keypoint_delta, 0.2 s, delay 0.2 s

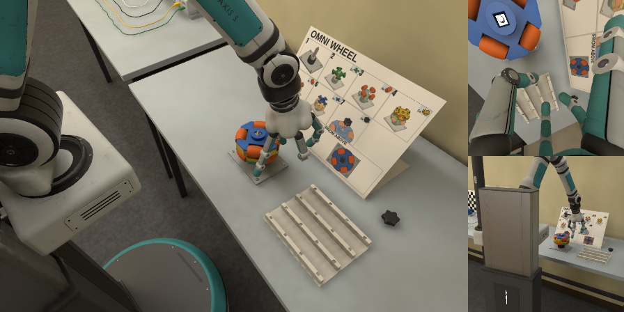R 121 546 479, 26 96 8, 78 -16 -60, 50, tips 0 -34 147, 112 -37 130, 19 27 147, -19 26 146, -112 -36 130. Base. Camera 711, -4 77 63, 100 5 0

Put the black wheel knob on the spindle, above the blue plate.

R589528439495506454511493525t500499500i500500499m500500500r500500500l499500499 B500500500
